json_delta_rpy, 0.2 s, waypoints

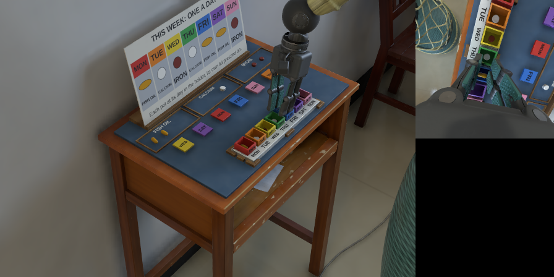R 599 -114 861, -2 26 -97, 100 6 -1, 21. Camera -178 977 1929, 51 -54 -66, -74 -68 -1

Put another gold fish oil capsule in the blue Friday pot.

{"arm": {"position": {"x": 0.1, "y": -0.3, "z": -0.2}, "rotation": {"roll": 0.1, "pitch": 0.0, "yaw": 0.0}, "grip": 0.28}}
